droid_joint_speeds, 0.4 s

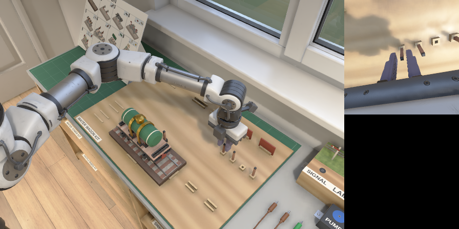R joints -19 86 97 91 -85 -83 116, 728 -250 60, 0 0 -100, -16 -99 0, 20. Torso joints 642. Base. Camera 236 -476 817, 49 44 -75, 62 -78 -5

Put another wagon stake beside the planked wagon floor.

[0.00, -0.02, 0.01, -0.01, 0.02, 0.01, 0.00, 1.00, 0.001, 0.000, 0.000, 0.000]
